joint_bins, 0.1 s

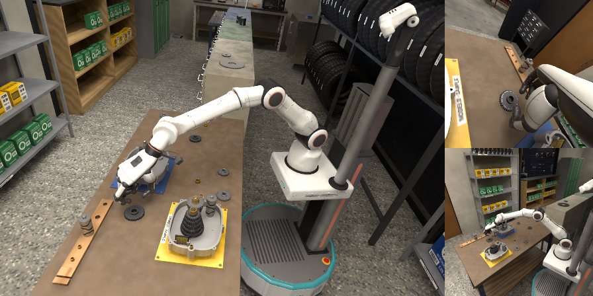R joints -14 45 66 10 37 -38, 833 249 55, 3 2 -100, 87 49 4, 22, tips 24 36 155, 24 97 156, 9 62 105, -14 57 94, -30 56 84. Torso joints 461. Base. Camera 703 1017 839, -18 -80 -57, -98 15 10

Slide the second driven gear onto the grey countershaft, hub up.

128 130 125 127 128 129 41 128 128 128 128 128 128 128 128 128 128 128 128 128 128 128 128 128 128 128
